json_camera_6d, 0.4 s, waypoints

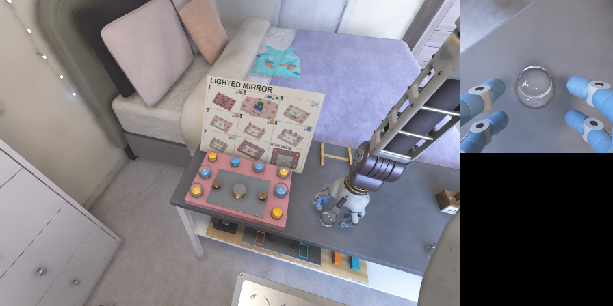R 318 179 643, 0 64 77, -68 -56 47, 57, tips 18 -37 147, 18 37 146, -18 37 146, -18 -37 146. Base. Camera 673, 0 -64 -76
{"arm": {"position": [0.318, 0.179, 0.643], "rotation": [-0.729, 0.524, -0.441, -0.685, -0.559, 0.467], "gripper": 0.057, "thumb": [0.018, -0.037, 0.147], "index": [0.018, 0.037, 0.146], "middle": [-0.018, 0.037, 0.146], "ring": [-0.018, -0.037, 0.146]}, "base": [0.000, 0.000, 0.000]}

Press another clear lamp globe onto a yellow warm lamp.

{"arm": {"position": [0.319, 0.203, 0.669], "rotation": [-0.729, 0.523, -0.442, -0.685, -0.559, 0.467], "gripper": 0.030, "thumb": [0.018, -0.022, 0.147], "index": [0.018, 0.022, 0.146], "middle": [-0.018, 0.022, 0.147], "ring": [-0.018, -0.022, 0.146]}, "base": [0.000, 0.000, 0.000]}
